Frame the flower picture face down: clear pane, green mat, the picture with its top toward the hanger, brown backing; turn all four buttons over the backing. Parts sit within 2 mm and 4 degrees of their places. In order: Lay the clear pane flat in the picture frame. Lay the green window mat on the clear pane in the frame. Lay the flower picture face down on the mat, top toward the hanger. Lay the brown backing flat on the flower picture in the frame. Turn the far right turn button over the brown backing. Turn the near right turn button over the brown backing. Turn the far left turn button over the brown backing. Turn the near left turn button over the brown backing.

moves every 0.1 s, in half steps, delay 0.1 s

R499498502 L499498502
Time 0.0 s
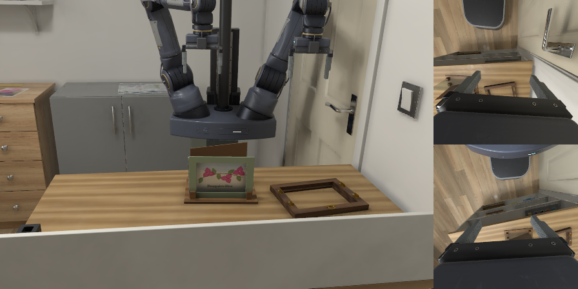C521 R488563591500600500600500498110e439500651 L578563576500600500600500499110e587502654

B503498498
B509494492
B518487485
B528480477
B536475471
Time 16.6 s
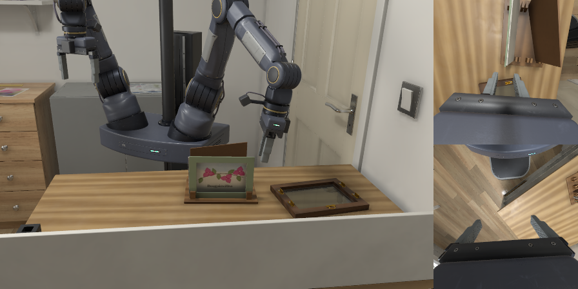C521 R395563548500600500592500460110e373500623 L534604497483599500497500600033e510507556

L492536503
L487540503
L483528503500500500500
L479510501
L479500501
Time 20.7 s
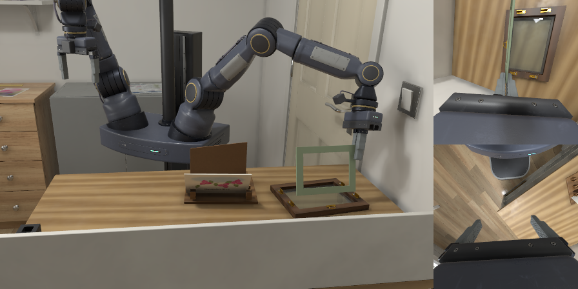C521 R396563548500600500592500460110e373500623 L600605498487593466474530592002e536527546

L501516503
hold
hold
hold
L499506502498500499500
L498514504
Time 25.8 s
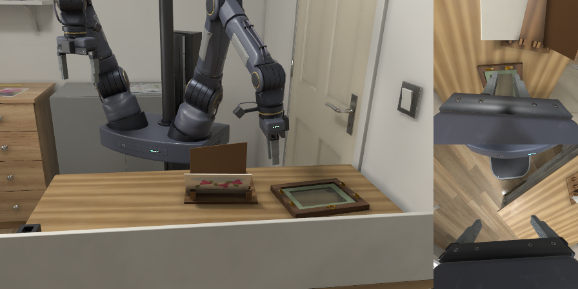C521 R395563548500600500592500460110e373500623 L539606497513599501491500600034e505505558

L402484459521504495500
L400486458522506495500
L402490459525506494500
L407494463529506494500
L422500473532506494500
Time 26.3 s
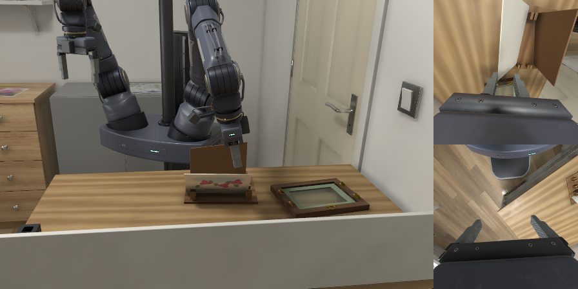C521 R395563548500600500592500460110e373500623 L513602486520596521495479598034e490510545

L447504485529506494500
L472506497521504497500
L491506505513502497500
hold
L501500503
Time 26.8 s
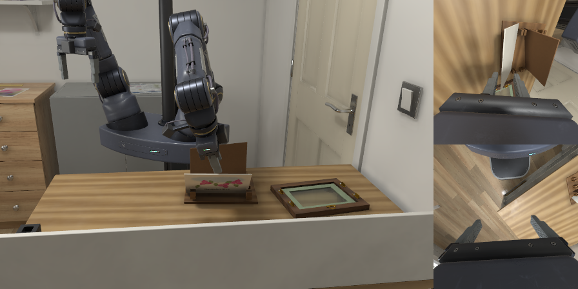C521 R395563548500600500592500460110e373500623 L503603483525589539497460592034e480521533

hold
hold
L501508507502500501500
L501516512
L499526515
L498530517
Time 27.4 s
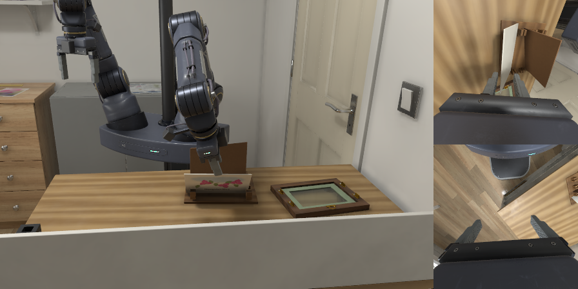C521 R395563548500600500592500460110e373500623 L503606484525588540497459591034e480522532

L499530520
L498522521
L499504524
L501490525
L499482524
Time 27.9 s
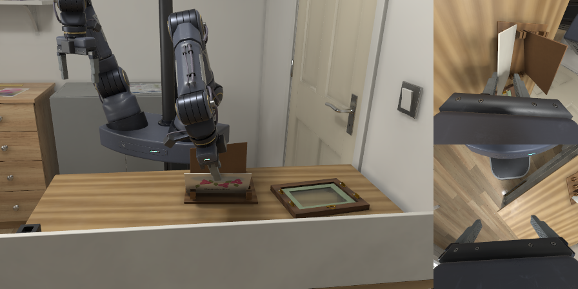C521 R395563548500600500592500460110e373500623 L503611490525588540497459591034e479521533

L498484521
L500490513
L499496506502502501500
L499498502
L499498502500500500500
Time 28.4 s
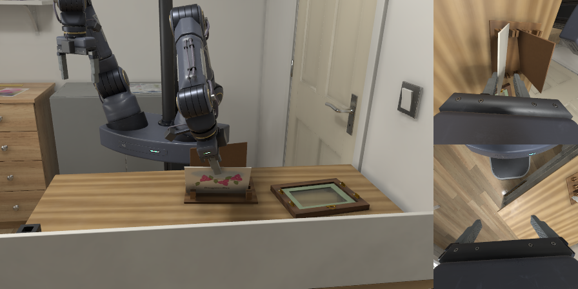C521 R395563548500600500592500460110e373500623 L503609493525588540498459591034e480517537

L501498503500500500466
L501498503500500500500
hold
hold
hold
hold
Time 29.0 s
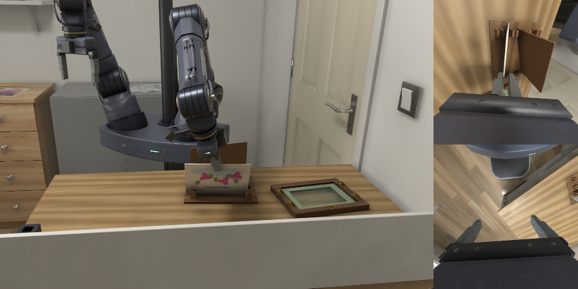C521 R395563548500600500592500460110e373500623 L503609493525588540498459591005e480517537

L499496502
L499486497
L500474491498500499500
L500454482
L507438477
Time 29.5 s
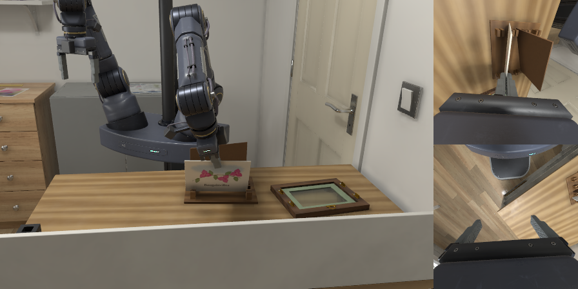C521 R395563548500600500592500460110e373500623 L503606492525588540498459591001e480517537

L533438487
L566446501
L590464516
L603482526500498500500
L603494531497496501500
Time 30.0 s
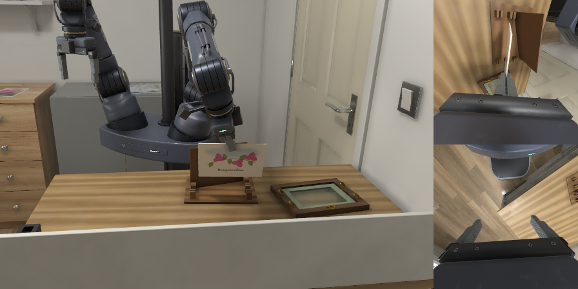C521 R395563548500600500592500460110e373500623 L515593489525588539498460592001e487515539

L605496532496494500500
L602498532496492500500
L604500533496490500500
L606504534496488500500
L602506532496488500500
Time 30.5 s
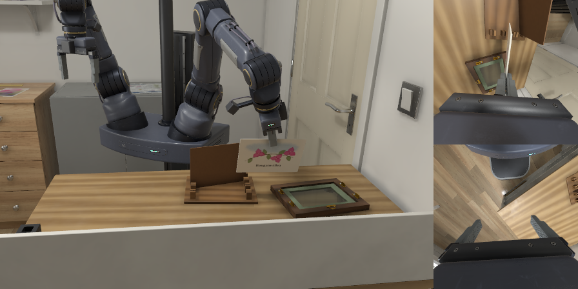C521 R395563548500600500592500460110e373500623 L543592497522590538492463592001e498513541

L600510532494488499500
L599512533493488501500
L587518532493486501500
L571524528493484501500
L540526518496488500500
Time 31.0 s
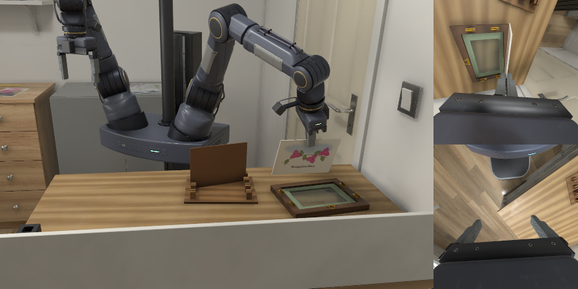C521 R395563548500600500592500460110e373500623 L570596505516592536481467593001e510518539

L515524510497494501500
L500514504
hold
L499498502
hold
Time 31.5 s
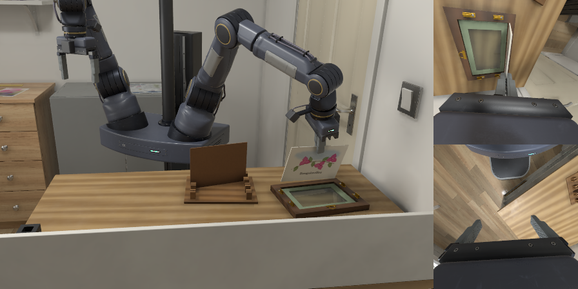C521 R395563548500600500592500460110e373500623 L575601507513593534476469592001e513520537

L499500502
L499508502
L498516504
L500518504
L500514504
L501508503
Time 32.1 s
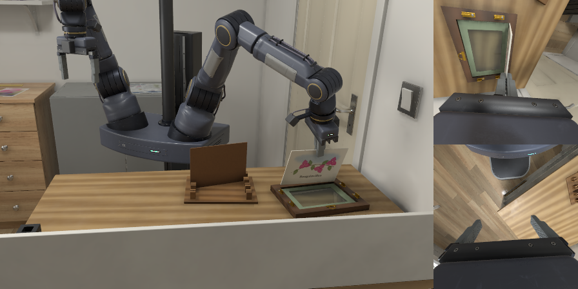C521 R395563548500600500592500460110e373500623 L576604507513593535476469592001e513521536

L501504503499500497500
L500504504500500496500
L496504504500500496500
L494504504503500495500
L494502504
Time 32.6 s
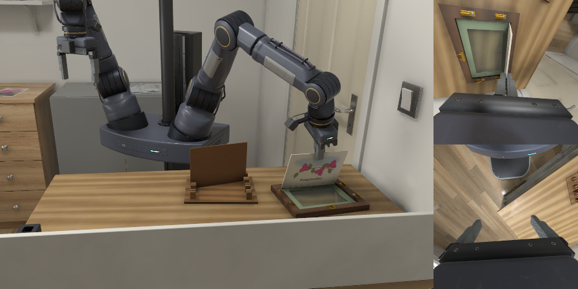C521 R395563548500600500592500460110e373500623 L576607507515593535476470592001e513522536

L496500503501500498500
hold
hold
L498500499504500502533
L498502495508500502500
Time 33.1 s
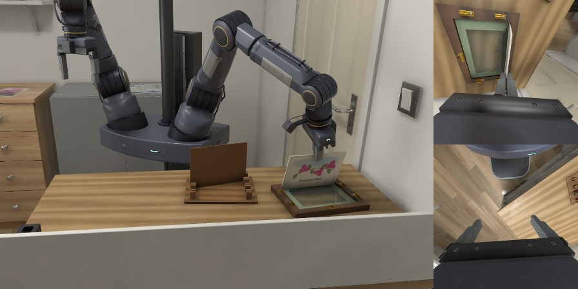C521 R395563548500600500592500460110e373500623 L575607507517592536475469592001e512522535

L501504489512500504500
L504506488513500504500
L503510484513500504500
L505516480512500504500
L506524474506500501500
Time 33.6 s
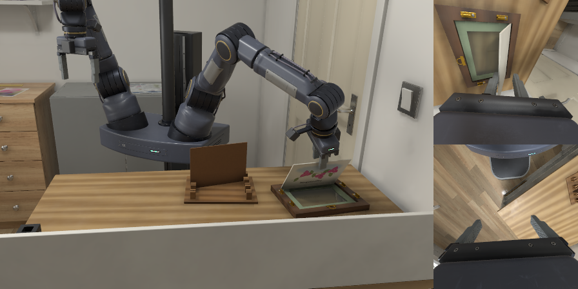C521 R395563548500600500592500460110e373500623 L576609503514588546476458588034e514530528

L508530470
L508534470
L509538473
L507540477
L506540478
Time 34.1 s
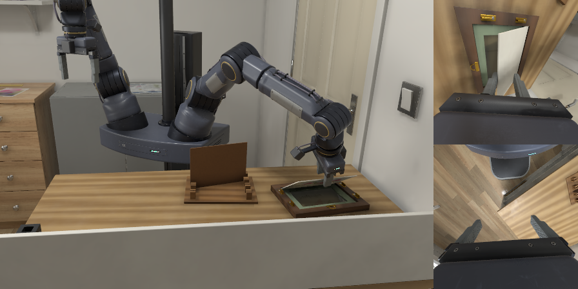C521 R395563548500600500592500460110e373500623 L578619495514587548476456587034e517542522

L504540482
L503538484
L504526482
L505506480
L502486479
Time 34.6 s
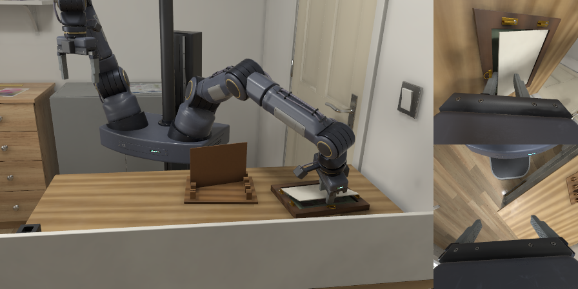C521 R395563548500600500592500460110e373500623 L579628490514587548476456587034e521553518

L492470485496498503500
L471452504488496505500
L452436525479494510500
L432428542476492513500
L423432547475492514500
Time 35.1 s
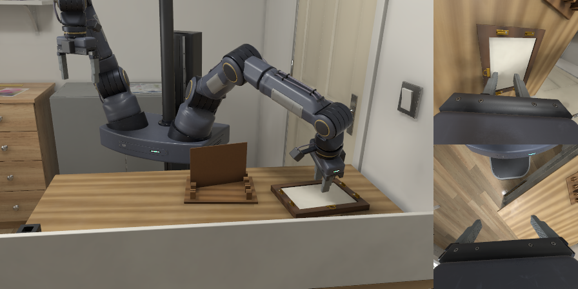C521 R395563548500600500592500460110e373500623 L573617490508592539476464590034e519543521

L418438549475492514500
L414444552478492514500
L408448555478492514500
L407454552477492515500
L406458552476492517500
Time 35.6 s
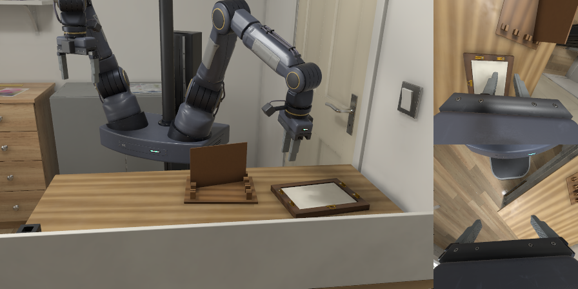C521 R395563548500600500592500460110e373500623 L550602503494598518473481594034e511513546

L403462552476492517500
L400468553473490518500
L401474552473490518500
L409484549482492514500
L424494541492496507500
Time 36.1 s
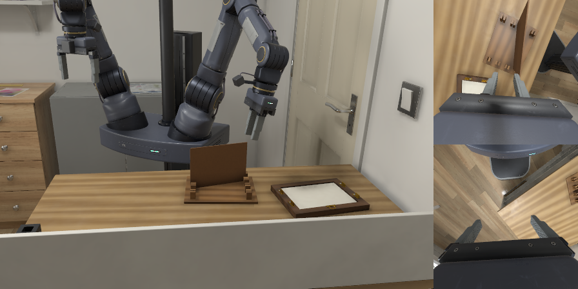C521 R395562548500600500592500460110e373500623 L525594517478597493466499594034e519501585

L445506526
L466512515499500502500
L486508506
L496502504
hold
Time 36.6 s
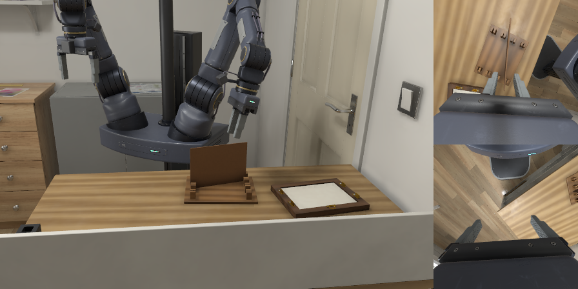C521 R395563548500600500592500460110e373500623 L514596522476597491465500594034e523503596

hold
L497510501
L494522499
L492534498
L490540497
L492538498
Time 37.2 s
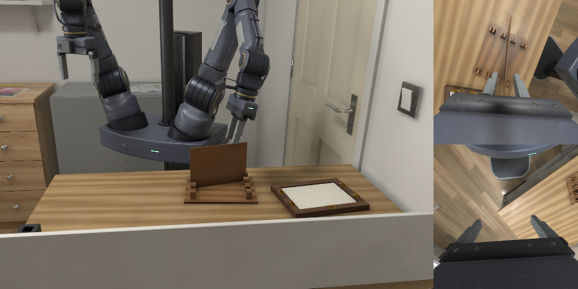C521 R395563548500600500592500460110e373500623 L513601521476597491465500594034e522502593

L493528501
L496514503
hold
hold
hold
L499498502500500500466
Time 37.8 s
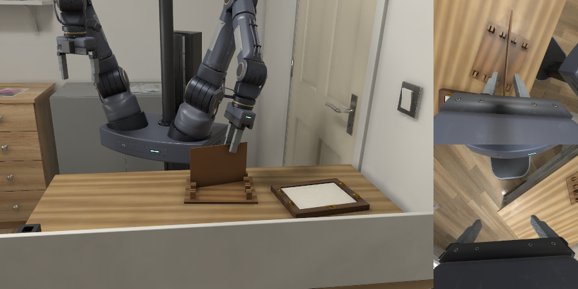C521 R395563548500600500592500460110e373500623 L512607521476597491465500594034e520502587

hold
hold
hold
hold
hold
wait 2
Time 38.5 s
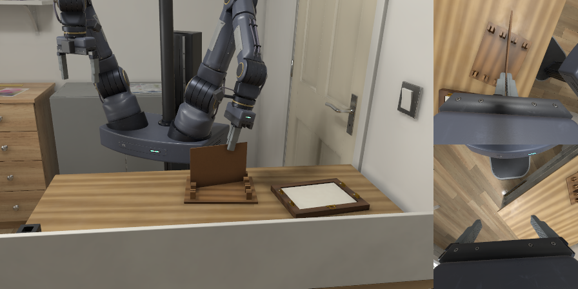C521 R395563548500600500592500460110e373500623 L512607521476597491465500594002e520502587

L499492502
L499478502
L499458502
L499438502
L521432495498502499500e520508537
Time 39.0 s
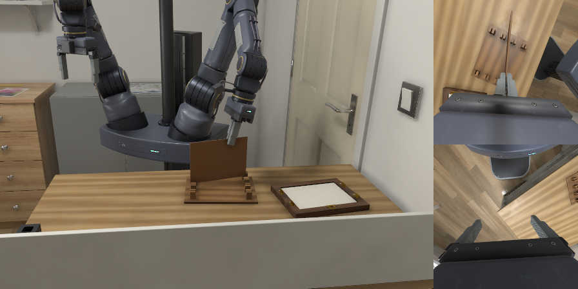C521 R395563548500600500592500460110e373500623 L512601521476597491465500594002e521502591

L554444482
L585462473494502499500
L602482470486502497500
L611492470481502497500
L611498470482502496500
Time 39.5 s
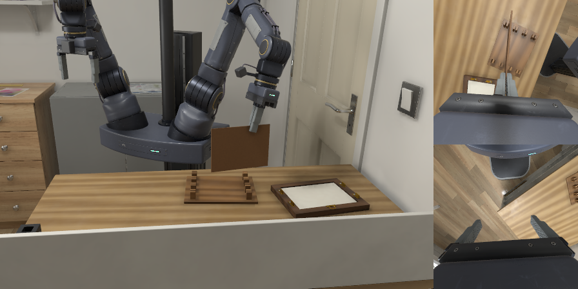C521 R395563548500600500592500460110e373500623 L530590514476596485467507594002e522502592

L606502470484504497500
L606504470483504494500
L608508471483502494500
L608510471482502496500
L608516471482504496500
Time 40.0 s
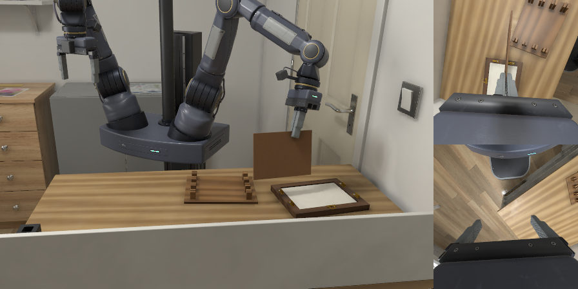C521 R395563548500600500592500460110e373500623 L559591506479593471470522593002e514503568

L605520472480504495500
L598528477478504494500
L580534486474504494500
L551534496478502494500
L521528502487500496500
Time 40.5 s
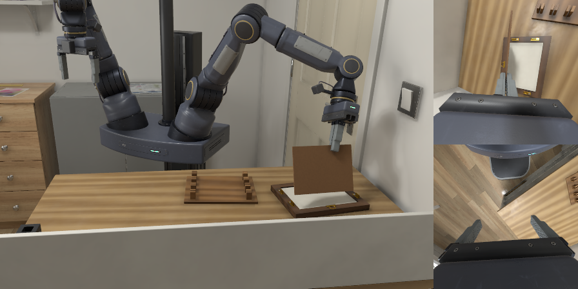C521 R396563548500600500592500460110e373500623 L584599499481587455475540588002e525517547

L503520504
hold
L498500504
hold
hold
L500506504498500499500
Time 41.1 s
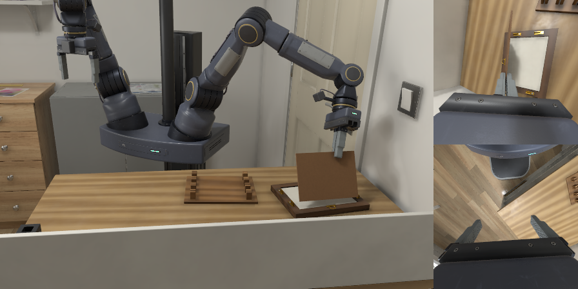C521 R395563548500600500592500460110e373500623 L586603499483586452475544586002e527520546

L499516506
L500518504
L499512502
L501508503
L501504503
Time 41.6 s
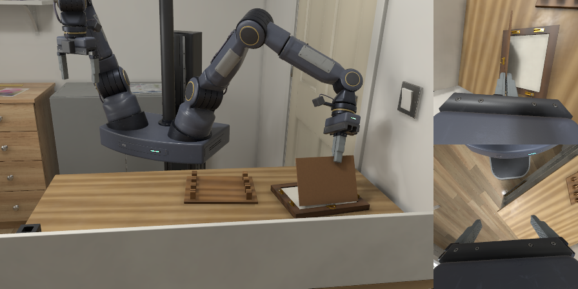C521 R395563548500600500592500460110e373500623 L586607500483586451475544586002e528521546

L499502502500500496500
L496500500501500494500
L496500500
L496498498501500498500
hold
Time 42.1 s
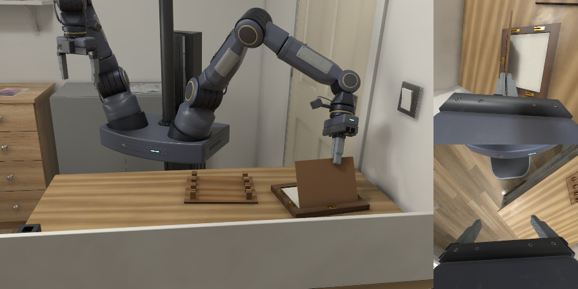C521 R395563548500600500592500460110e373500623 L586608499486586452477544586002e527520546

L497498501
hold
hold
L497500505494500499532
L496502509490500497500
L494504513488500496500
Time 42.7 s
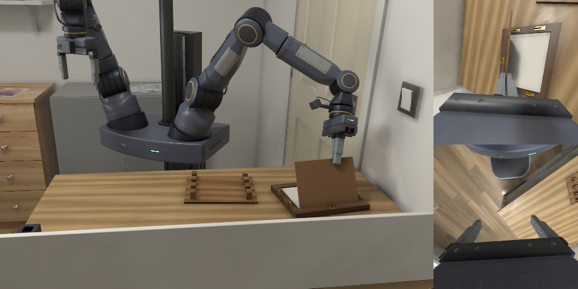C521 R395563548500600500592500460110e373500623 L585608499487585450477547585002e527520546

L495506515486500497500
L495510520487500496500
L494516522488500496500
L492524525
L492532530
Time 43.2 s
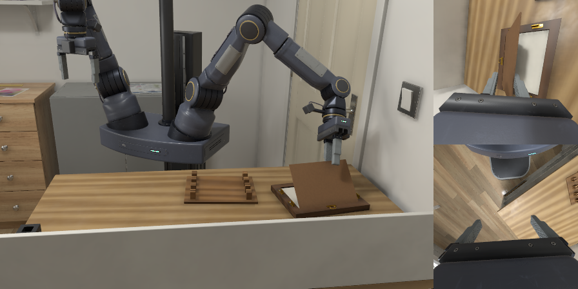C521 R395563548500600500592500460110e373500623 L584612504489580441478556580034e528518550

L492538530e510514489
L491540527
L493542523
L494542522
L493534519
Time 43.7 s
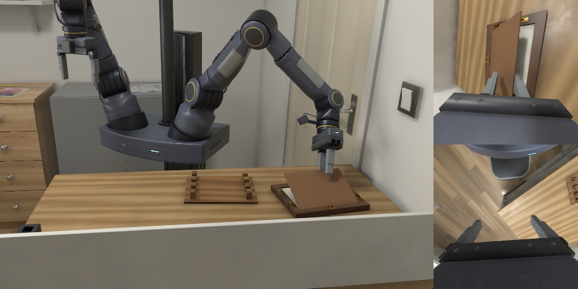C521 R395563548500600500592500460110e373500623 L582623510489580441478556580034e532522548

L494526522
L493512523
L493500523498502499500
L495486524500506496500
L497476521504512491500
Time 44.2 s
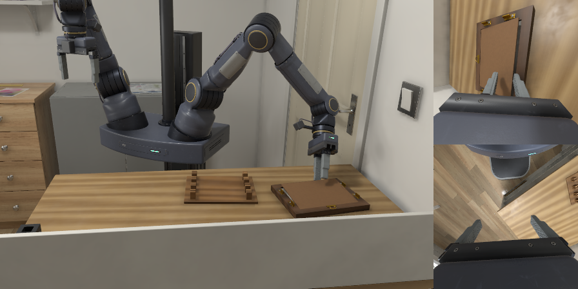C521 R395563548500600500592500460110e373500623 L581627515489580440480557580034e534524547

L492472507512524481500
L484476488517538470500
L472480466519548467500
L462484455519552467500
L456488445519552469500
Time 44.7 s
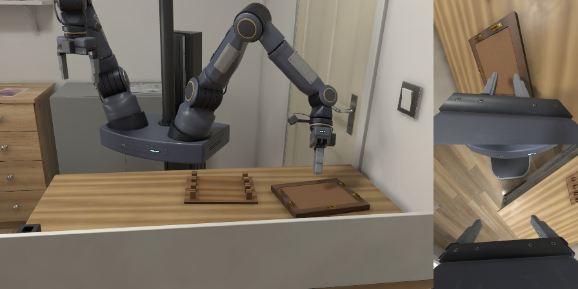C521 R395563548500600500592500460110e373500623 L575621511492589456523545586034e524516550

L451490436520554472500e452494476
L449496432521554475500
L445500431522556478500
L448506434523556480500
L453512441521556484500
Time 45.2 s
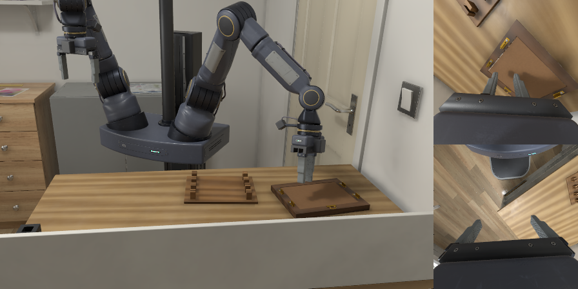C521 R395563548500600500592500460110e373501623 L563621494496597476568521571034e515516544

L459516451522558486500
L468520464523556489500
L481524480520548492500
L489528490516538495500
L496530500508522497500
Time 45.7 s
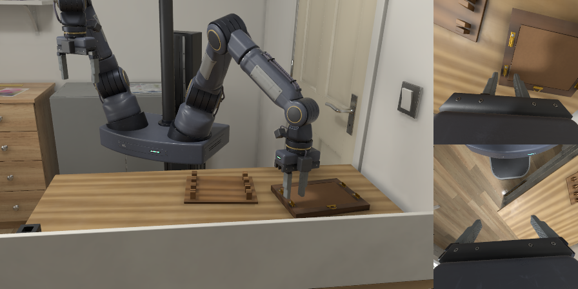C521 R395563548500600500592500460110e373501623 L555627484500600497595501532034e508524532

L498526504503508499500
L500514504
hold
hold
L499498502500500500466
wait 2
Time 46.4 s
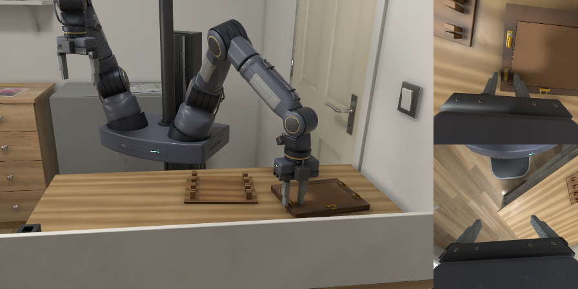C521 R395563548500600500592500460110e373501623 L555631484500600500597500526034e508528529

hold
hold
hold
hold
hold
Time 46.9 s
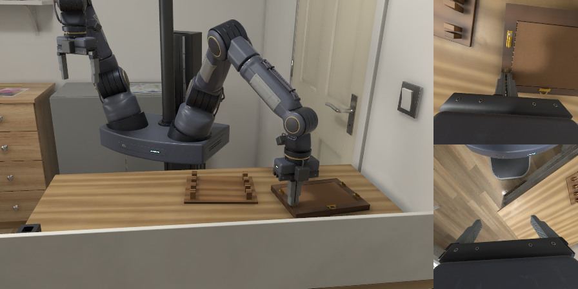C521 R395563548500600500592500460110e373501623 L555631484500600500597500526002e508528528

hold
L499502502
L499504502498496499500
L501508503498484499500
L503508504500466500500e488512488
L504508504500442500500e484516483
L505508507500422500500e482516482
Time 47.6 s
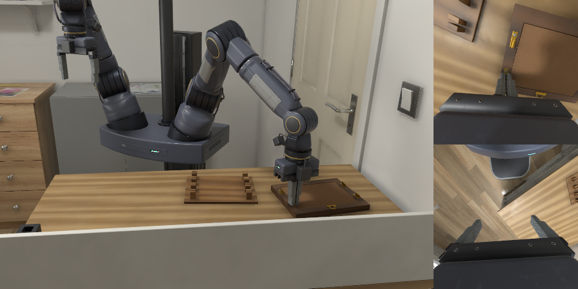C521 R395563548500600500592500460110e373501623 L555631484501600499591500542002e507528528

L505510509499412502500e482516482
L505510509499410502500
L504510511502412501500
L501510512502410501500
L501510512502408501500
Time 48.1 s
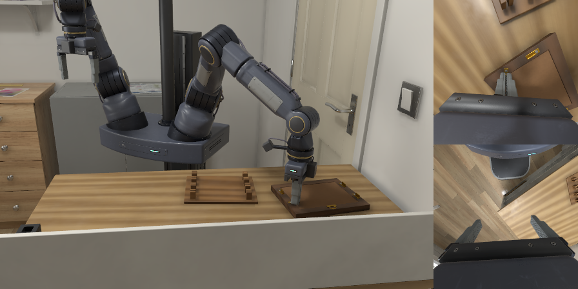C521 R395563548500600500592500460110e373500623 L557631486501600500534500594002e503531524

L499508511499414502500
L497506510499432502500
L496502507499450502500e483512489
L496502503500472500500e488510492
hold
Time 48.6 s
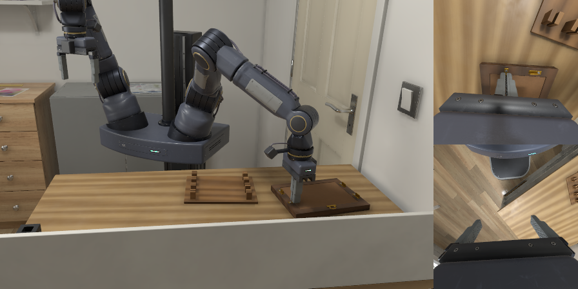C521 R395563548500600500592500460110e373500623 L557631488500600500474500597002e498534522

L497502501
hold
L497502501500500500516
hold
hold
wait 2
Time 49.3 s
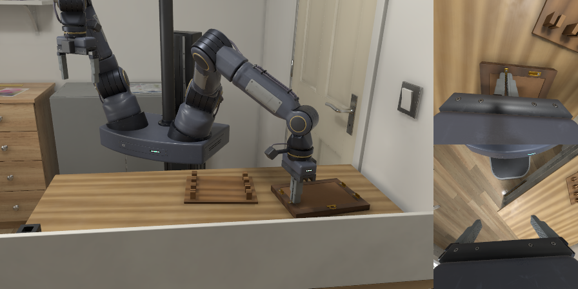C521 R395563548500600500592500460110e373501623 L557632488500600500473500596011e498534522

hold
L501494503
L501484503
L498472504500502500500
L497458505500522500500
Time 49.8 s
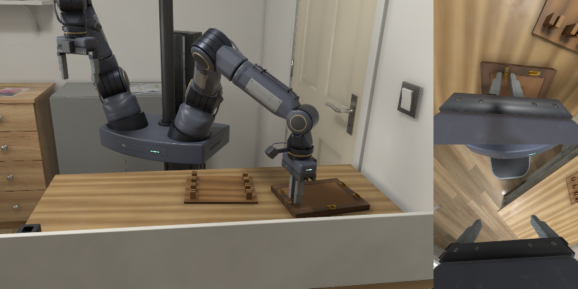C521 R395563548500600500592500460110e373501623 L557630488501600500473500596018e498534522

L496448509500544500500
L493450514500564500500
L487462522500574500500e503458535
L484476528500578500500e505460536
L483488534500582500500e510462538
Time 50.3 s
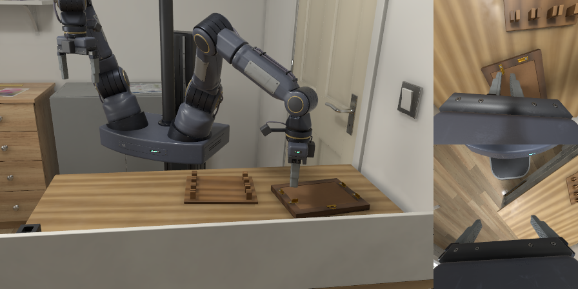C521 R395562548500600500592500460110e373500623 L555619491500600500523500597018e498524529

L482502536500582500500e514470536
L481512533500580500500
L482524531500582500500
L487530527500578500500
L491536518500570500500
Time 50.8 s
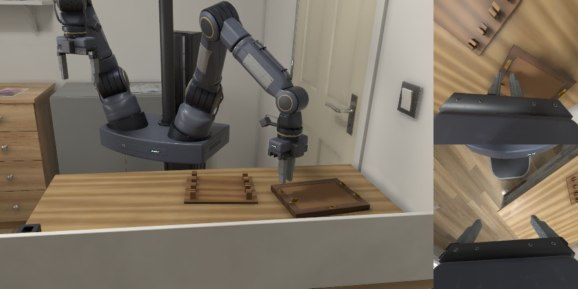C521 R395563548500600500592500460110e373500623 L551622499500600499583500556018e502516539

L495536511500554500500
L497532505500530500500
L498528504
L499514502
L499504502500500500500
